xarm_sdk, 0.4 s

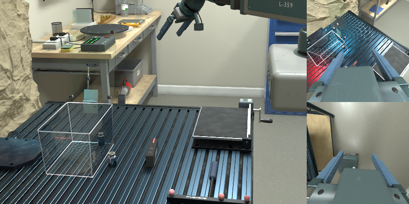R 794 -170 410, 0 0 -100, 0 -100 0, 80. L 516 634 480, 47 53 -71, 75 -66 0, 80. Camera -1067 350 821, 91 21 -35, 21 -98 -4
right.set_servo_cartesian([793.8, -169.7, 409.5, 180.0, 0.1, 0.0])
right.set_gripper_position(850)
left.set_servo_cartesian([516.3, 634.3, 479.8, -180.0, -45.1, 48.7])
left.set_gripper_position(850)

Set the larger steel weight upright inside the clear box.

right.set_servo_cartesian([793.8, -169.6, 409.6, 180.0, 0.1, 0.0])
left.set_servo_cartesian([446.7, 732.9, 480.1, -179.6, -44.9, 63.1])
left.set_gripper_position(701)
